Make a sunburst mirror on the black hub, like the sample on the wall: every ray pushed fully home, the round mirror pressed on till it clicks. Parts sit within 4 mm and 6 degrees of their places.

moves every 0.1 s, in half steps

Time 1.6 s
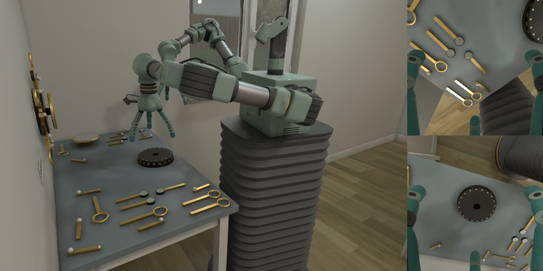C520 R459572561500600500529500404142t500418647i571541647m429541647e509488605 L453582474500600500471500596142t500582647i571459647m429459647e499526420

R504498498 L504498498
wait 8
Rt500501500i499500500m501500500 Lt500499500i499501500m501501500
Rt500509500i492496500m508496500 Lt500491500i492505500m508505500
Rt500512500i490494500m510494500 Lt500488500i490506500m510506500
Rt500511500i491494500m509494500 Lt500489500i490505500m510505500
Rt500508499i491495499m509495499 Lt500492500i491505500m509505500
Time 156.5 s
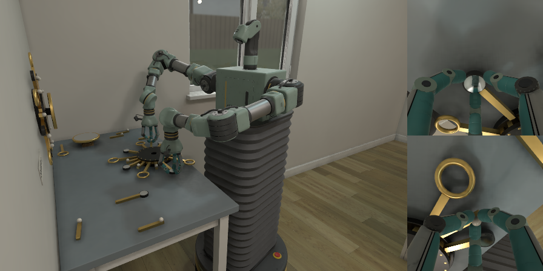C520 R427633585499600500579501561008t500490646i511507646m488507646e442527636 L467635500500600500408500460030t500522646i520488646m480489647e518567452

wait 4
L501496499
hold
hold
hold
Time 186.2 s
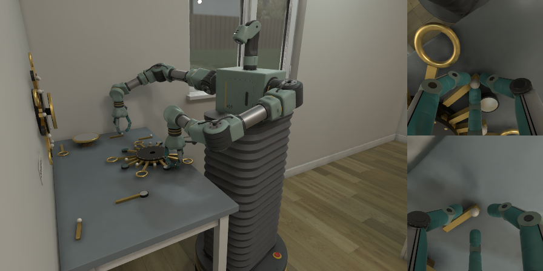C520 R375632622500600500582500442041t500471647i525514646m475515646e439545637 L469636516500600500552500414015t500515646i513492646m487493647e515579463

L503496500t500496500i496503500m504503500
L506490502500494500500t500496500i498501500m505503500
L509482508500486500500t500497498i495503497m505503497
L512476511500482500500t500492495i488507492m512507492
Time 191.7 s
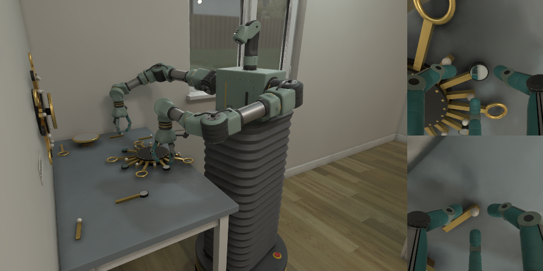C520 R375632622500600500582500442041t500471647i525514646m475515646e439545637 L458627509498600501560502420061t500538647i534481647m467481647e512572462

L461496356499524499500
L460498355499524499500
L460496355499524499500
L461498356499522499500
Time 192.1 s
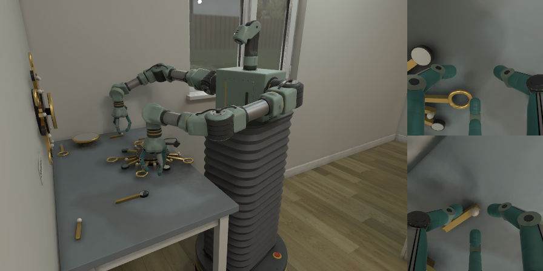C520 R375632622500600500582500442041t500471647i525514646m475515646e439545637 L451627485499600501549501413061t500538647i533481647m467481647e516566455

L463500361499522499500
L470506380500520500500
L477514411500516500500
L488516447499510501500
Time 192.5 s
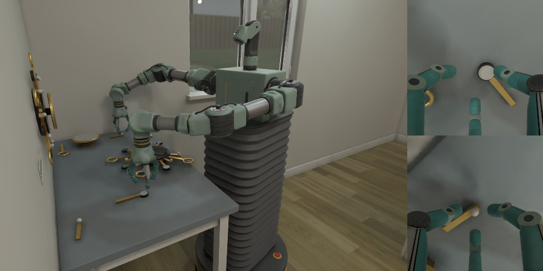C520 R375632622500600500582500442041t500471647i525514646m475515646e439545637 L445629464500600501538501408061t500538647i533481647m467481647e515564455

L496516475
L501512490
hold
hold
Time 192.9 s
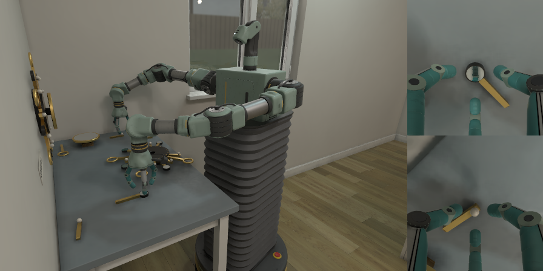C520 R375632622500600500582500442041t500471647i525514646m475515646e439545637 L444631461500600501537501407061t500538647i533481647m467481647e515565456

hold
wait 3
L506498502
hold
L506498502
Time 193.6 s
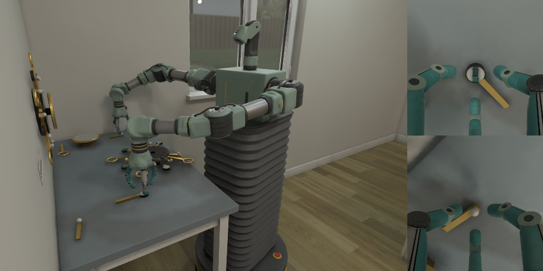C520 R375632622500600500582500442041t500471647i525514646m475515646e439545637 L444631461500600500537500407061t500538647i533481647m467481647e515565456

hold
hold
R506506502t500506499i496498500m503498500 L506516500t500494500i495503500m505503500
R506518502 L506534500
R507524504t500505500i496498500m503498500 L506542500499500499500t500494500i495503500
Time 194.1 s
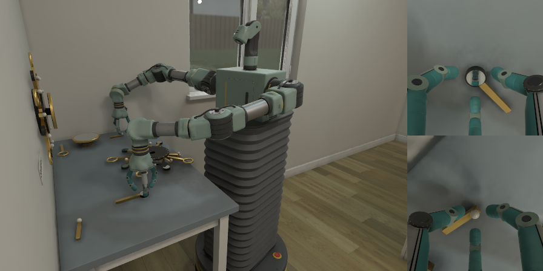C520 R374634622500600500582500442034t500476646i522513646m477513646e438545636 L444635461500600500537501407051t500533647i530483647m471483647e515567456

R507522501t500504500i496498500m504498500 L503534500t500494500i495503500m505503500
Rt500504500i496498500m504498500 L504518501t500494500i495503500m505503500
R507504501t500505500i496498500 Lt500494500i495503500m505503500
Rt500504500i496498500m504498500 Lt500494500i495502500m505502500
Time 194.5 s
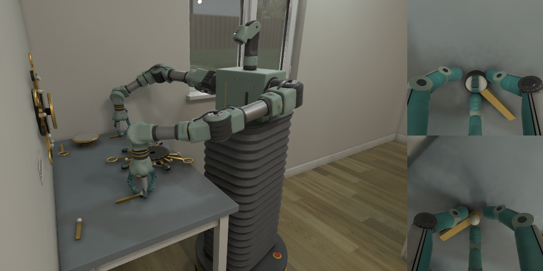C520 R375637622500600500582500442025t500481646i518510646m481511646e437546635 L444638461500600500537500407040t500526647i525486647m476486647e514569458

Rt500504500i496498500m503498500 Lt500494500i495502500m505502500
R506494500t500504500i496498500m504498500 L505502497500500500500t500494500i495503500m505502500
Rt500504500i496497500m504498500 Lt500494500i495503500m505503500
Rt500504500i496497500m504498500 L504502498t500497498i496503498m504503498
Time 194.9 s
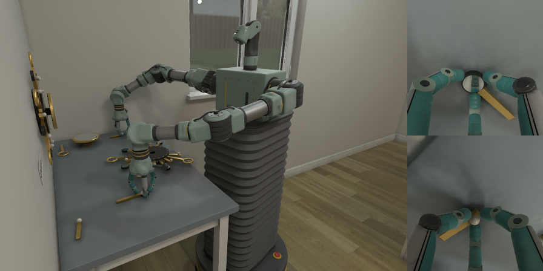C520 R375637622500600500582500442015t500485646i513508647m485509646e437546635 L444638461500600500536500407033t500521648i523487648m478487647e514569458

R507492501t500504500i496497500m504497500 L504500498t500492496i488507495m511507495
R507482501t500504500i496498500m504497500 L504490498t500486493i482511490m518511490
R507466501t500502499i497498498m503498498 L504474498t500484493i480511490m519512490
R506446500t500507496i490494494m510494494 L504450498t500485493m519511490
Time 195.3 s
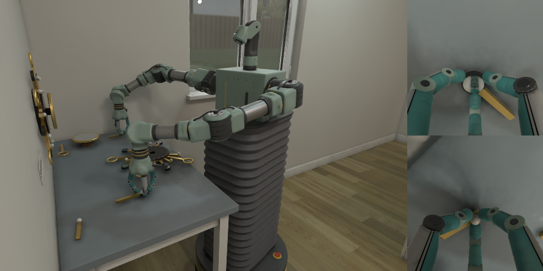C520 R374634622500600500582500442011t500487647i512506647m487508647e438546635 L444636461500600500537500407030t500520646i521488646m479488646e514568458

R507430501t500512493i483490489m516491490 L504432501
R509424502t500514492i482490488m518490489e512480513 L506426502
R509430502e510478509 L504430501
R509450502e506486505 L506450500
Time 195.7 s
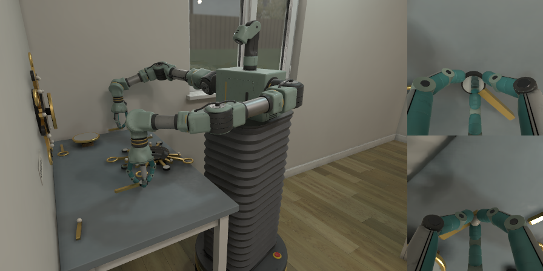C520 R374623622500600500582500442008t500489646i510505646m488507646e440543638 L444625461500600500537500407030t500520646i521488646m479488646e515562455

R509470502 L504470498
Rm518490489
hold
R507494501
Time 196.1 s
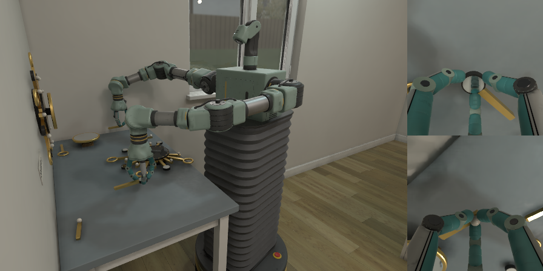C520 R374621622500600500582500442008t500489646i510505646m488507646e441542639 L444623461500600500537500407030t500520646i521488646m479488646e515559455

L504496501
hold
hold
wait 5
R510496501
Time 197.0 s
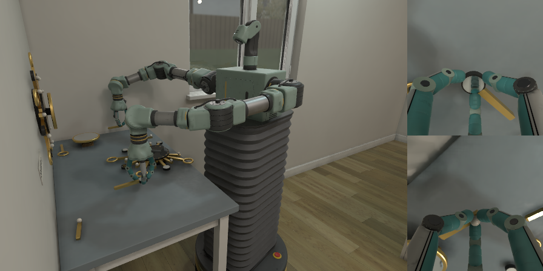C520 R374621622500600500582500442008t500489646i510505646m488507646e441541639 L444623461500600500537500407030t500520646i521488646m479488646e515559455

hold
hold
hold
B500500501
B496495507
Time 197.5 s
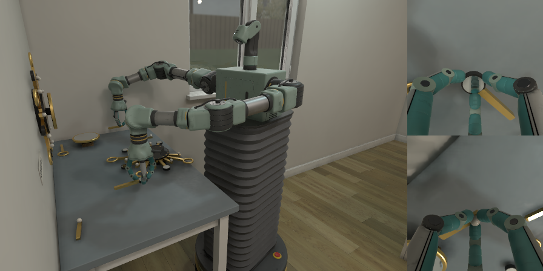C520 R374621622500600500582500442008t500489646i510505646m488507646e441542639 L444623461500600500537500407030t500520646i521488646m479488646e515559455

B489487518
R509496505i483492489m518490488 L504496504 B480477531
B472469543
B466460554
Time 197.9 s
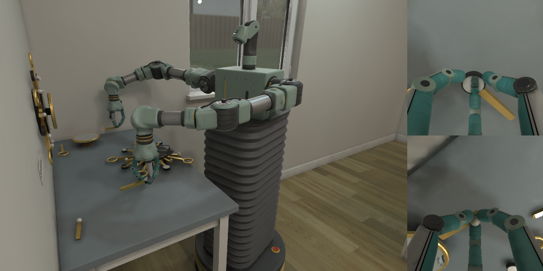C520 R369621618500600500586500449008t500489646i510506646m488507646e434542640 L450623462500600500544500410030t500520646i521488646m479488646e521559463

B461454563
B458449569
B456447573
B456446574
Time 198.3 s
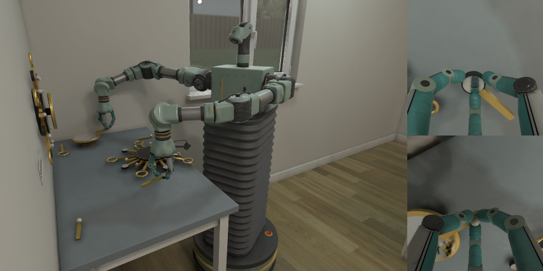C520 R356621608500600500594500466008t500489646i510506646m488507646e416542641 L466623470500600500560500420030t500520646i521488646m479488646e535559483

B457448571
B460451565
B464457558
B470464549
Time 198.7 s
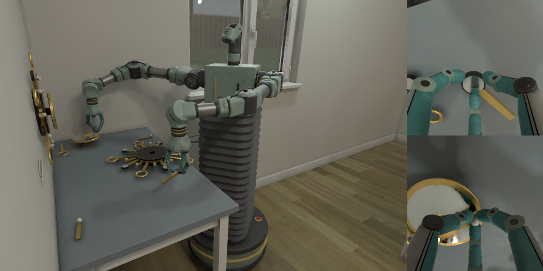C520 R346621595500600500599500484008t500489646i510506646m488507646e398541638 L479623480500600500574500432030t500520646i521488646m479488646e545559505

B477473537
B485483524
B493493511
hold
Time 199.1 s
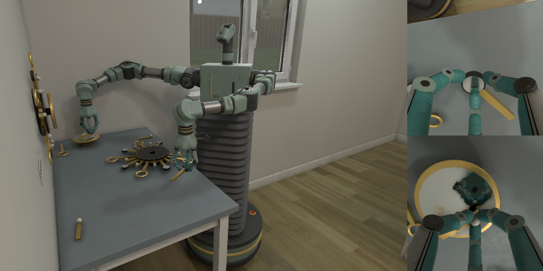C520 R342622588500600500600500492008t500489645i510506646m488507646e391541636 L484623484500600500579500438030t500520646i521488646m479488646e548559515

hold
hold
hold
hold
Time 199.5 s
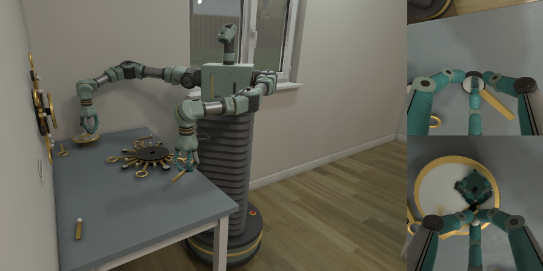C520 R343621588500600500600500491008t500489645i510506646m488507646e392542636 L484623484500600500579500438030t500520646i521488646m479488646e548559514

hold
hold
hold
R511494502500496500500 L505502510500502500500
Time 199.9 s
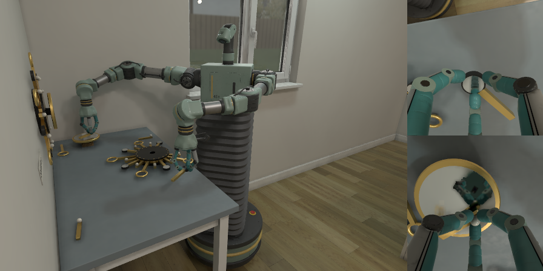C520 R343621588500600500600500491008t500489645i510506646m488507646e392542636 L484623484500600500578500438030t500520646i521488646m479488646e548559514

R515494498500490500500 L504508522500506500500
R532492485500470500500 L503516551500514500500
R552490468499448501500 L506520578500522500500
R576490450499422501500 L507518604500532500500
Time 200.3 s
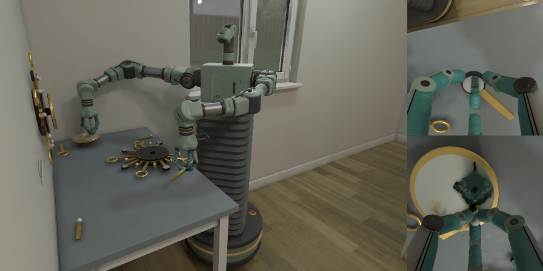C520 R346621585500600500600500505008t500489645i510506646m488507646e392540636 L484625490501600500574500433030t500520646i521488646m479488646e551561513

R591492436499404501500 L509512617500536500500
R599494430500396500500 L506506626501538501500i481509491m520510490
R599496427500392500500 L508500627501538501500
R599496427500392500500 L507498629501538501500
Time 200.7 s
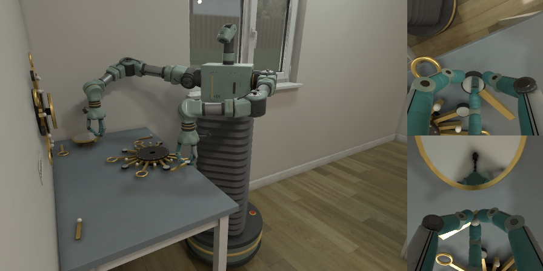C520 R361621574500600500582500558008t500489645i510506646m488507646e392536633 L485627510500600500559500419030t500520646i521487646m479487646e555563512

R597496426500392500500 L507496629500538500500
R599496427500392500500 L507498629500538500500
R599496427499392499500 L507498629501538499500
R597496426499392499500 L506498626501538499500
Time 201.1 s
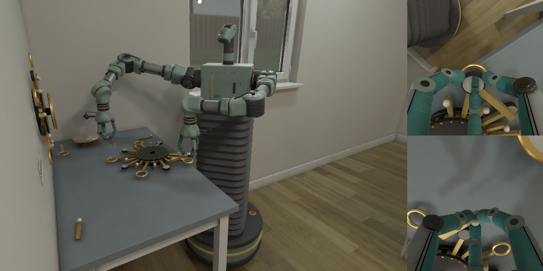C520 R376621561499600501532500595008t500489645i510506646m488507646e393530623 L485627531500600499540499408030t500520646i521487646m479487646e553564513

R596498427499394499500 L506498626501538499500
R584508435500408500500e512486423 L506500623501538501500
R569520449499424499500 L507506616501536501500
R545538467499452499500 L507518592501528501500
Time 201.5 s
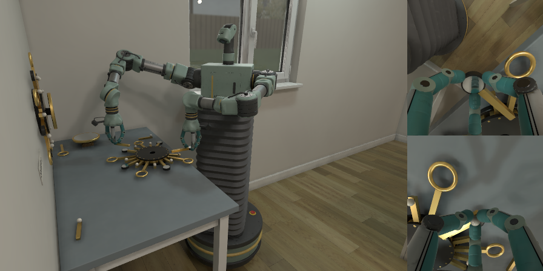C520 R391622550499600501477499597008t500489645i510506646m488507646e395526610 L486628551500600500519500402030t500520646i521487646m479487646e547565516

R525550484499474499500 L504530565500520500500
R511552496 L504534535
R504544501 L501532517
R503526500 L503520505
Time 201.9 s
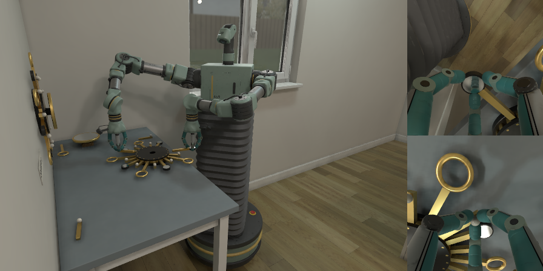C520 R393631548500600500466500594008t500489645i510506646m488507646e395530605 L486633560500600500510500401030t500520646i521487646m479487646e543569518

hold
R501500501
hold
hold
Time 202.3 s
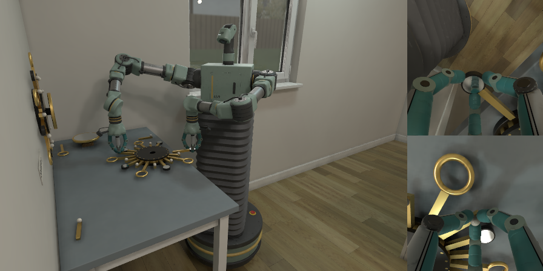C520 R393633547500600500466500594008t500489645i510506646m488507646e395531604 L486635560500600500510500401030t500520646i521487646m479487646e543570519

hold
hold
R500498500 L501498499
R499498499
hold
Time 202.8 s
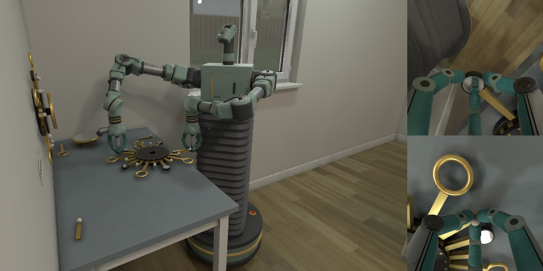C520 R393633547500600500466500594008t500489645i510506646m488507646e395531604 L486635559500600500510500401030t500520646i521487646m479487646e543570519

hold
R503496503
Rt499513493i484492490m519490488
hold
R503496503500498500500 L501496501
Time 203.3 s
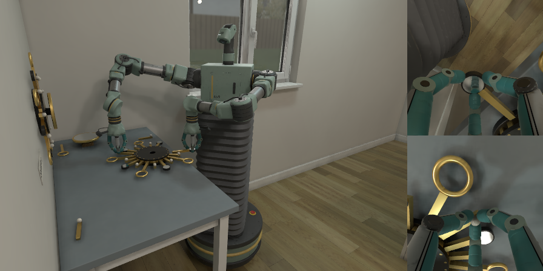C520 R393633547500600500466500594008t500489645i510506646m488507646e395531604 L486635559500600500510500401030t500520646i521487646m479487646e543570519

R503496500501494499500 L497496497500506500500
R504496498503490497500 L494496495500510500500
R508496497503490497500 L491496495500510500500
R510498498 L491498498
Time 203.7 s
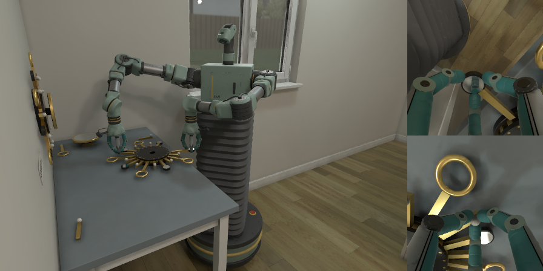C520 R393633547501600501462499592008t500489645i510506646m488507646e395531603 L485634558500600500506500400030t500520646i521487646m479487646e543569519

R513500501 L490502499
R514502502 L490504499
R514504502 L491506498
R514504502 L493504499
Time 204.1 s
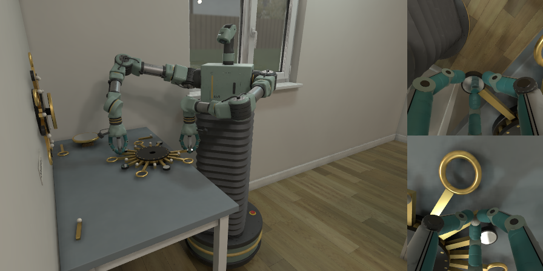C520 R395634546501600501461499592008t500489645i510506646m488507646e395531602 L483635558500600500505500400030t500520646i521487646m479487646e541569520

R514500502 L491502498
R517496502 L489498498
R521494500 L484496497t499487494i481511490m520511489
R527494500 L478494494
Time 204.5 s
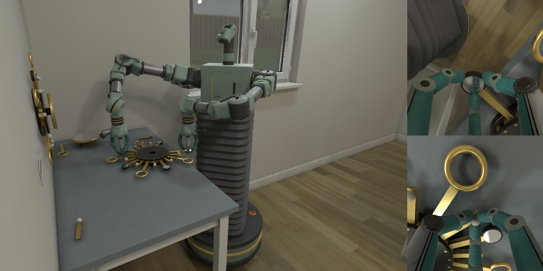C520 R398634546501600501461499592008t500489645i510506646m488507646e395531601 L481636557500600500506500400030t500520646i521487646m480487646e540569520

R531494501 L476494494
R530494502 L476496494
R526496501 L480496496
R520496502 L484498497
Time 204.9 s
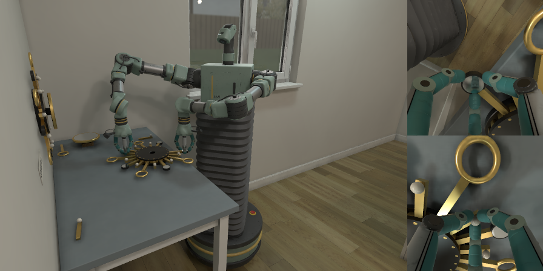C520 R402634546501600501461499592008t500489645i510506646m488507646e396530600 L476635556500600500506500400030t500520646i521488646m480488646e537568522

R514498502 L491496498
hold
R506496502
L499498501
Lt499487494i480510490m519511490
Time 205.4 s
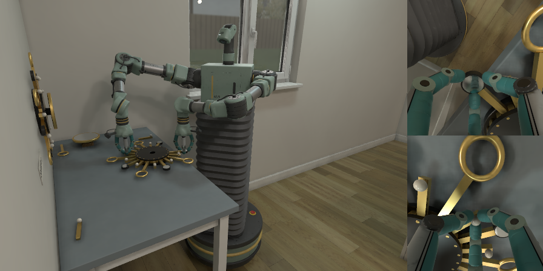C520 R403634546501600501461499592008t500489645i511506646m488508646e396529600 L476635556501600500506500400030t500520646i522488646m480487646e537568522

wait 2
Rt499509495i487493492m514492491
Rt500503499i495498498m505497498
Rt500499500i501500500m499500500
Rt500498500i502501500m498501500
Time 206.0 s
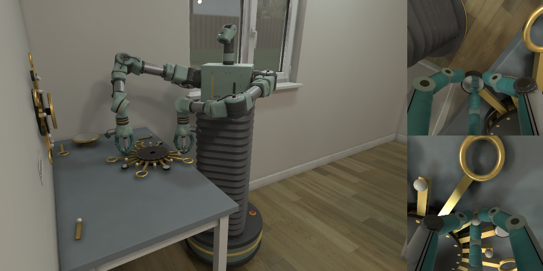C520 R403634546501600501461499592011t500488646i512507646m488508646e396529600 L476635556500600500506500400030t500520646i522488646m480488646e537568522

Rt500497500i502501500m497502500
R501498501t500496500i502502500m496502500
Rt500489500i509506499m491505500
Rt500490500i510506499m493504500
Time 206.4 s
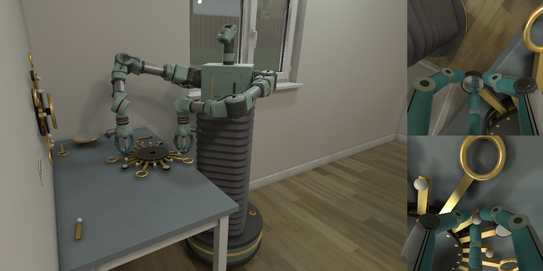C520 R403634546501600501461499592020t500483646i516509646m483510646e396529600 L476635556500600500506500400030t500520646i522488646m480488646e537568522

Rt500492501i507504500
Rm497501501
hold
Rt500499500
R501492501
